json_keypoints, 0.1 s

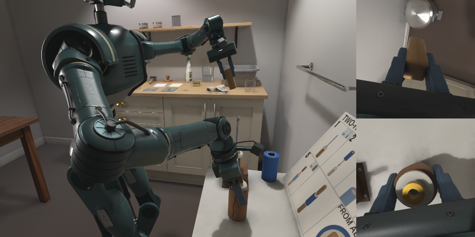R 470 -246 880, 35 -1 -94, -4 -100 -1, 51. L 473 163 1149, 32 -5 -95, -93 18 -32, 27. Base. Camera 365 -767 1291, -11 94 -34, 99 10 -4
{"right": {"points": [427.6, -245.2, 992.0, 471.1, -210.3, 879.9, 468.3, -281.7, 879.3]}, "left": {"points": [434.7, 169.3, 1262.4, 451.1, 167.4, 1141.3, 494.9, 158.7, 1156.5]}, "base": [0.0, 0.0, 0.000]}

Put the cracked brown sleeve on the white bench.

{"right": {"points": [427.6, -244.0, 989.1, 471.6, -198.5, 877.1, 468.1, -290.9, 876.4]}, "left": {"points": [434.2, 169.3, 1262.8, 455.3, 166.5, 1143.2, 489.9, 159.7, 1155.3]}, "base": [-0.1, 0.2, 0.000]}
